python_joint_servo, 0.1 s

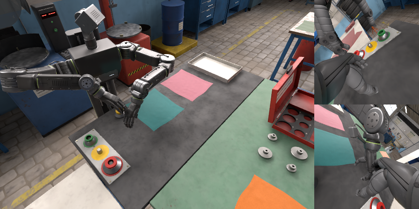R joints 127 43 -116 123 -91 43 -143, 459 -58 998, 5 1 -100, 69 72 4, 78, tips 13 6 105, 7 99 98, -5 94 102, -11 80 102, -24 82 89. L joints 85 32 -82 100 87 -58 -3, 510 -6 917, 2 0 -100, -34 94 -1, 59, tips 13 -3 104, 18 -75 105, 4 -75 105, -10 -76 103, -23 -77 91. Torso joints 629. Base. Camera 1145 -218 1659, -62 37 -69, 55 84 -4
right.servo_j([2.223, 0.750, -2.030, 2.143, -1.591, 0.755, -2.499])
right.gripper.move(0.078)
right.move_thumb(0.013, 0.006, 0.105)
right.move_index(0.007, 0.099, 0.098)
right.move_middle(-0.005, 0.094, 0.102)
right.move_ring(-0.011, 0.080, 0.102)
right.move_little(-0.024, 0.082, 0.089)
left.servo_j([1.480, 0.554, -1.437, 1.745, 1.518, -1.014, -0.047])
left.gripper.move(0.059)
left.move_thumb(0.013, -0.003, 0.104)
left.move_index(0.018, -0.075, 0.105)
left.move_middle(0.004, -0.075, 0.105)
left.move_ring(-0.010, -0.076, 0.103)
left.move_little(-0.023, -0.077, 0.091)
torso.move(0.629)
base.move(0.000, 0.000, 0.000)

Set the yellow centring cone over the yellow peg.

right.servo_j([2.171, 0.721, -2.037, 2.311, -1.646, 0.683, -2.520])
right.gripper.move(0.065)
right.move_thumb(0.013, -0.001, 0.105)
right.move_index(0.018, 0.076, 0.106)
right.move_middle(0.003, 0.078, 0.105)
right.move_ring(-0.010, 0.081, 0.102)
right.move_little(-0.024, 0.081, 0.090)
left.servo_j([1.496, 0.539, -1.412, 1.668, 1.584, -1.055, -0.110])
left.gripper.move(0.060)
left.move_thumb(0.013, -0.003, 0.105)
